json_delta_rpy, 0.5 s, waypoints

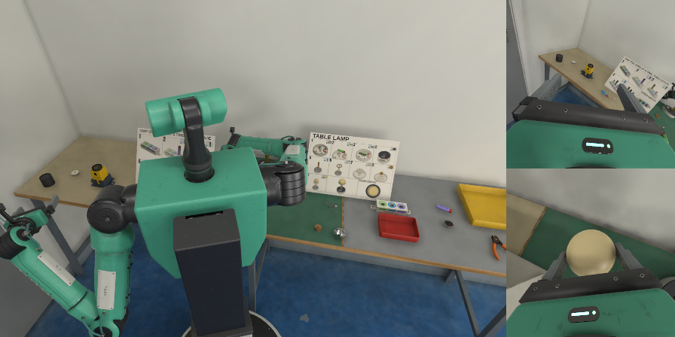R 836 -159 895, 65 10 -76, 15 -99 0, 90. L 293 562 1175, 98 5 -21, 9 -98 19, 110. Base. Camera -617 -19 1945, 77 -14 -62, -19 -98 -2

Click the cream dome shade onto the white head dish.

{"right": {"position": {"x": -35.9, "y": -29.1, "z": 90.2}, "rotation": {"roll": -0.1, "pitch": -0.6, "yaw": -6.9}, "grip": 0.73}, "left": {"position": {"x": -0.1, "y": 0.0, "z": 0.0}, "rotation": {"roll": 0.0, "pitch": -0.1, "yaw": 0.0}}, "base": {"forward": -0.1, "left": 0.0, "turn_left": 0.0}}
